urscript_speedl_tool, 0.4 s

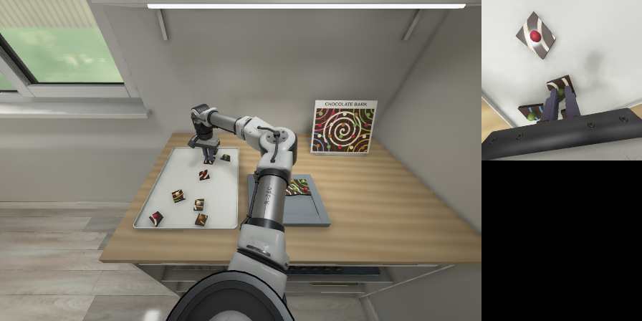R -153 508 586, 0 100 0, -97 0 25, 13. Base. Head -8 42. Camera 535, 0 67 74, 100 0 0

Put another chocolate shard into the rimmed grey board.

speedl(in_tool([0.016, -0.039, -0.106, 0.00, 0.00, -0.24]), a=5)
rq_move(236)
set_base([0.000, 0.000, 0.000])
set_head([0.00, 0.00])
